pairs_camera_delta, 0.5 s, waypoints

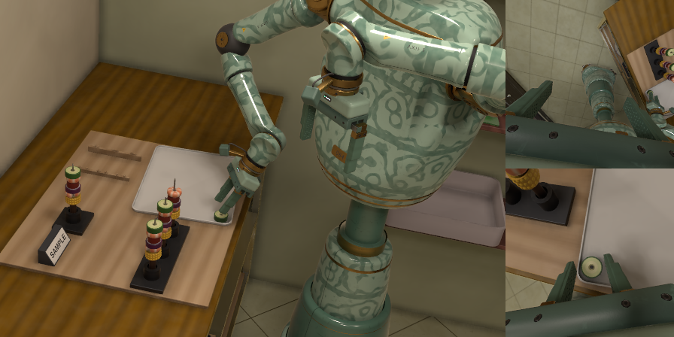R -80 92 2047, -58 74 34, -25 -55 80, 44. L 132 -35 1372, -12 83 54, -58 -50 64, 110. Base. Camera 1254, 12 -83 -54

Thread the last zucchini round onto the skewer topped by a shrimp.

R: position x=-4 y=+23 z=+14 grip=-7 | L: position x=+0 y=+0 z=+0 rotation rx=+0.0 ry=+0.1 rz=+0.0 | base forward=+0 left=+0 turn_left=+0.0
